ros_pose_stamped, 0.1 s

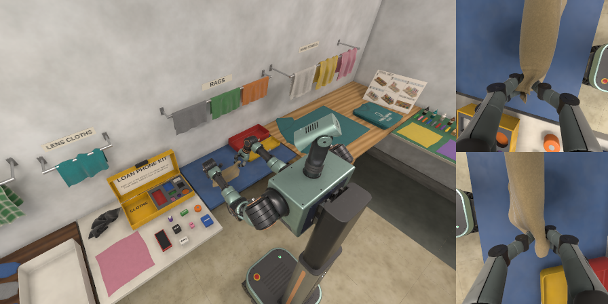R 636 -105 882, 23 25 -94, 97 -2 24, 3, tips 0 -3 145, 12 12 150, -12 23 145. L 633 100 882, 25 -24 -94, -97 -9 -24, 5, tips 0 6 144, 12 -10 150, -12 -23 144. Base. Camera -240 603 2072, 59 -42 -69, -60 -80 -3
right_pose: {position: {x: 0.6361, y: -0.1048, z: 0.8823}, orientation: {x: -0.692, y: -0.701, z: -0.172, w: 0.004}}
right_gripper: {position: 0.0034}
right_thumb: {thumb_x: 0.0000, thumb_y: -0.0027, thumb_z: 0.1454}
right_index: {index_x: 0.0115, index_y: 0.0124, index_z: 0.1505}
right_middle: {middle_x: -0.0115, middle_y: 0.0232, middle_z: 0.1451}
left_pose: {position: {x: 0.6326, y: 0.1000, z: 0.8819}, orientation: {x: 0.718, y: -0.673, z: 0.179, w: 0.003}}
left_gripper: {position: 0.0050}
left_thumb: {thumb_x: 0.0000, thumb_y: 0.0058, thumb_z: 0.1445}
left_index: {index_x: 0.0115, index_y: -0.0098, index_z: 0.1497}
left_middle: {middle_x: -0.0115, middle_y: -0.0229, middle_z: 0.1444}
base: {forward: 0.0000, left: 0.0000, turn_left: 0.000}

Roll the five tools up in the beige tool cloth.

right_pose: {position: {x: 0.6363, y: -0.1053, z: 0.8824}, orientation: {x: -0.692, y: -0.701, z: -0.172, w: 0.004}}
right_gripper: {position: 0.0000}
right_thumb: {thumb_x: 0.0000, thumb_y: 0.0080, thumb_z: 0.1403}
right_index: {index_x: 0.0115, index_y: -0.0078, index_z: 0.1422}
right_middle: {middle_x: -0.0115, middle_y: 0.0225, middle_z: 0.1450}
left_pose: {position: {x: 0.6323, y: 0.1004, z: 0.8819}, orientation: {x: 0.717, y: -0.673, z: 0.179, w: 0.003}}
left_gripper: {position: 0.0000}
left_thumb: {thumb_x: 0.0000, thumb_y: -0.0135, thumb_z: 0.1337}
left_index: {index_x: 0.0115, index_y: 0.0166, index_z: 0.1365}
left_middle: {middle_x: -0.0115, middle_y: -0.0180, middle_z: 0.1430}
base: {forward: 0.0015, left: -0.0032, turn_left: 0.000}
